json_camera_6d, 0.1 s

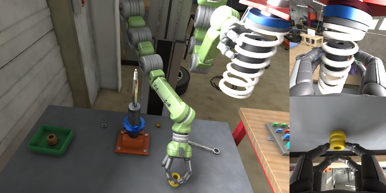R 121 319 679, -9 100 1, 100 9 -2, 34, tips 18 -25 146, 18 25 146, -18 7 141, -18 -7 141. L 262 -107 433, -8 65 -75, -97 -24 -10, 56, tips 17 37 145, 18 -35 146, -18 -51 147, -18 39 145. Base. Camera 726, 6 -75 -65
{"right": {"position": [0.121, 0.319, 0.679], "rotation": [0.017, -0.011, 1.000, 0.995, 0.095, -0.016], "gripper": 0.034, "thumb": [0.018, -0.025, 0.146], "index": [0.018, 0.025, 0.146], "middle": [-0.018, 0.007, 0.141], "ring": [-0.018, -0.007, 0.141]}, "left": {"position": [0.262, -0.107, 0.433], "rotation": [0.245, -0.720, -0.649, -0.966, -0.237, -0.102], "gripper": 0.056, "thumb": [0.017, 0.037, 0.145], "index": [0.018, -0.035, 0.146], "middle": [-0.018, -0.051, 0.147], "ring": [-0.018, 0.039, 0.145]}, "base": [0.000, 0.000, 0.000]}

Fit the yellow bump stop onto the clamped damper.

{"right": {"position": [0.122, 0.299, 0.665], "rotation": [0.018, -0.009, 1.000, 0.995, 0.094, -0.017], "gripper": 0.019, "thumb": [0.018, -0.010, 0.141], "index": [0.018, 0.003, 0.139], "middle": [-0.018, 0.004, 0.139], "ring": [-0.018, -0.005, 0.141]}, "left": {"position": [0.262, -0.111, 0.431], "rotation": [0.242, -0.724, -0.646, -0.967, -0.235, -0.099], "gripper": 0.041, "thumb": [0.018, 0.005, 0.135], "index": [0.018, 0.017, 0.120], "middle": [-0.018, 0.013, 0.124], "ring": [-0.018, -0.018, 0.119]}, "base": [0.000, 0.000, 0.000]}
